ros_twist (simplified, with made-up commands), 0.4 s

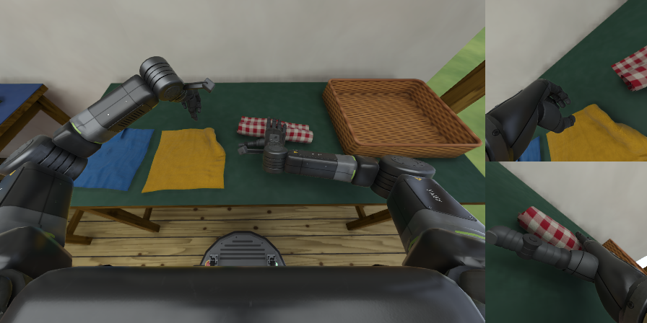R 524 -109 783, 36 -7 -93, 92 -16 36, 96, tips 122 1 31, 27 148 91, 4 153 102, -17 147 96, -40 124 83. L 560 170 917, 0 0 -100, -100 1 0, 25, tips 15 -27 125, 21 -66 125, 4 -66 125, -13 -67 121, -28 -69 109. Base. Head 0 54. Camera 98 1 1332, 52 0 -85, 0 -100 0

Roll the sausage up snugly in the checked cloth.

right_twist: {linear: {x: 0.066, y: -0.014, z: -0.006}, angular: {x: 0.02, y: 0.03, z: 0.00}}
right_gripper: {position: 0.096}
right_thumb: {thumb_x: 0.000, thumb_y: 0.000, thumb_z: 0.000}
right_index: {index_x: 0.001, index_y: 0.001, index_z: -0.002}
right_middle: {middle_x: 0.000, middle_y: 0.000, middle_z: 0.000}
right_ring: {ring_x: -0.001, ring_y: -0.002, ring_z: 0.002}
right_little: {little_x: 0.000, little_y: -0.001, little_z: 0.003}
left_twist: {linear: {x: 0.000, y: 0.000, z: 0.000}, angular: {x: 0.00, y: 0.00, z: 0.00}}
left_gripper: {position: 0.024}
left_thumb: {thumb_x: 0.000, thumb_y: 0.000, thumb_z: 0.000}
left_index: {index_x: 0.000, index_y: 0.000, index_z: 0.000}
left_middle: {middle_x: 0.000, middle_y: 0.000, middle_z: 0.000}
left_ring: {ring_x: 0.000, ring_y: 0.000, ring_z: 0.000}
left_little: {little_x: 0.000, little_y: 0.000, little_z: 0.000}
cmd_vel: {linear: {x: 0.000, y: 0.000}, angular: {z: 0.000}}
head: {pan: 0.00, tilt: 0.00}
